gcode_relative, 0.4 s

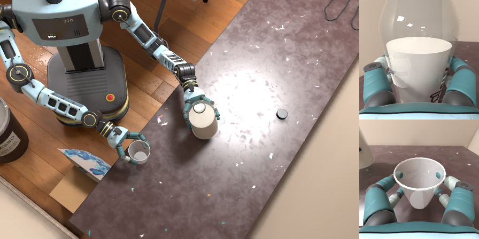R 662 244 58, 65 72 -25, 74 -67 0, 63, tips 19 -39 131, 19 41 131, -19 37 131, -19 -36 131. L 589 494 123, 99 14 2, 14 -97 -21, 96, tips 18 55 131, 19 -57 132, -19 -56 132, -19 55 131. Camera 1103 248 1434, -37 11 -92, 17 98 5

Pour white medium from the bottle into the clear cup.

T1 G91 G1 X0.0 Y-0.1 Z0.0 A0.0 B0.0 C0.0 S47.4
T1 M100 (thumb) 0.0 -4.8 0.6
T1 M100 (index) 0.0 8.6 0.9
T1 M100 (middle) 0.0 8.1 0.9
T1 M100 (ring) 0.0 -9.1 1.8
T2 G91 G1 X43.9 Y-52.6 Z5.0 A13.5 B1.9 C-6.4 S80.8
T2 M100 (thumb) -0.2 -1.8 -1.2
T2 M100 (index) 0.0 3.0 -3.0
T2 M100 (middle) 0.0 2.9 -2.0
T2 M100 (ring) 0.0 -0.8 -1.0
